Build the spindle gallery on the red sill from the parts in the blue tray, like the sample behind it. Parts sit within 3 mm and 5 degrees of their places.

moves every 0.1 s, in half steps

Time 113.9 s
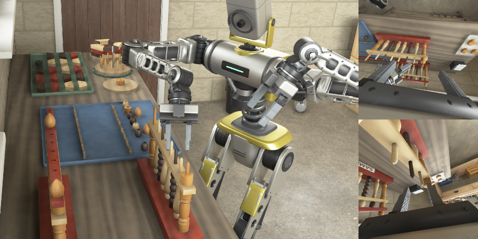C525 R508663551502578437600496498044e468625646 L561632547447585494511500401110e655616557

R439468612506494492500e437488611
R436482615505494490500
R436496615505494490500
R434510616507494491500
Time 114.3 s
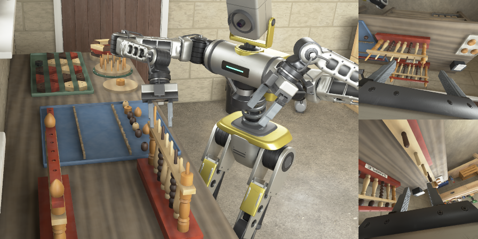C525 R495659575510580440599489502044e456625671 L561632547447585494511500401110e655616557

R436524615506494494500
R438536614506496494497e492524630
R442544613506498494500e505520630
R446548614505498496500
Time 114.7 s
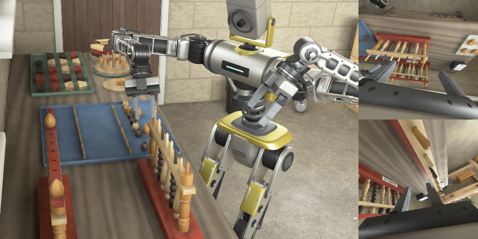C525 R482665599515581444599484504041e454630699 L561632547447585494511500401110e655616557

R452552614505498496500
R456554612505498496500
R461558613508500497500
R466562615506500500497
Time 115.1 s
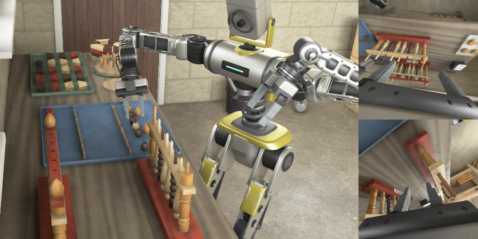C525 R473676623518583447598482504041e462633725 L561632547447585494511500401110e655616557

R474564615507500502500
R480564615508502504500
R487566617510502505500
R494566618511504509500
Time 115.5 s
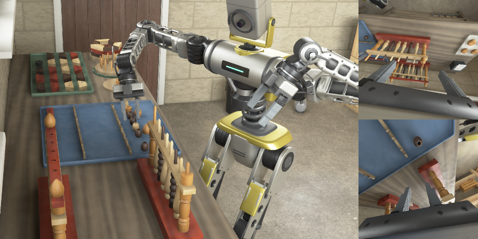C525 R468690648515586451599484502038e477631744 L561632547447585494511500401110e655616557

R505564619510506511500e583474562
R511564619512506515500e587474557
R514564616514506516500e581470544
R516564609513508514500e570466531
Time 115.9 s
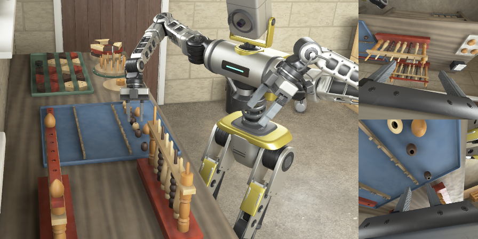C525 R470704673504591458600494497038e495624756 L561632547447585494511500401110e655616557

R514556582510506511500e546476518
R509546552507504508500
R504528524
R501510508
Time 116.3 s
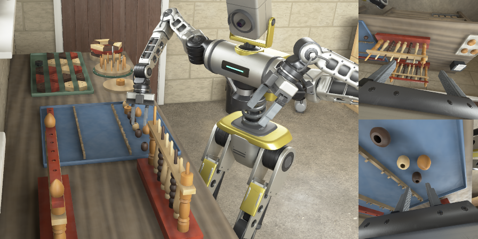C525 R473714686497593462600500493038e501621759 L561632547447585494511500401110e655616557

hold
R500500500
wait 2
R499518498
R499536496
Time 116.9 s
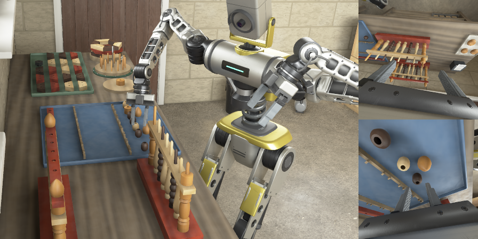C525 R473715686497593463600500493038e500621758 L561632547447585494511500401110e655616557

R499546498
R500546500
R500534500
R500520500
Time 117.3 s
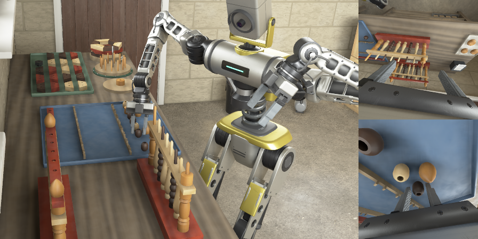C525 R473724686497593462600500493038e493624756 L561632547447585494511500401110e655616557

hold
R500502500
hold
hold
R500500500500500500462
